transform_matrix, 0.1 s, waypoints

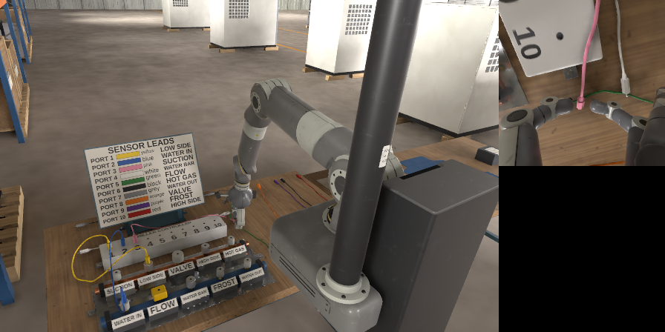R 696 -57 20, 10 6 -99, 94 -33 7, 26, tips 0 -26 158, 30 125 157, 0 24 160, -30 124 157. Base. Camera -364 541 898, 76 -47 -45, -51 -86 3
matrix: 0.322 0.942 0.097 0.696 0.942 -0.329 0.063 -0.057 0.092 0.072 -0.993 0.020; gripper: 0.026; thumb: 0.000 -0.026 0.158; index: 0.030 0.125 0.157; middle: 0.000 0.024 0.160; ring: -0.030 0.124 0.157
base: 0.000 0.000 0.000

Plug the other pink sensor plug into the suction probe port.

matrix: 0.323 0.941 0.100 0.695 0.942 -0.330 0.064 -0.057 0.093 0.073 -0.993 0.017; thumb: 0.000 -0.027 0.158; middle: 0.000 0.025 0.160; ring: -0.030 0.125 0.157
